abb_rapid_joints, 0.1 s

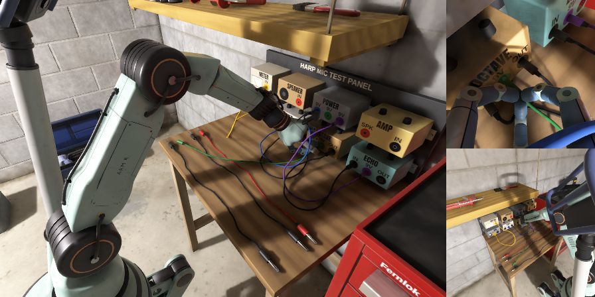R joints -8 19 94 -67 33 -131, 669 -28 33, 60 -40 -69, -80 -31 -51, 6, tips 0 -11 133, 9 4 134, -10 6 134. Torso joints 8. Base. Camera 96 -428 535, 40 70 -60, 84 -53 -6
MoveAbsJ [-8.4,19.3,93.9,-67.0,33.3,-131.1], vmax, fine, tool0;
g_MoveTo 5.8;
Set_thumb [0.0,-11.1,132.6];
Set_index [8.6,4.5,133.8];
Set_middle [-10.2,6.1,133.8];
Set_torso [7.8];
Set_base [0.0,0.0,0.0];

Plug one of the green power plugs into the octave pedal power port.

MoveAbsJ [-8.4,19.4,93.7,-66.8,33.3,-131.3], vmax, fine, tool0;
g_MoveTo 0.0;
Set_thumb [0.0,-6.5,130.0];
Set_index [1.0,0.5,128.9];
Set_middle [-3.8,2.2,128.8];
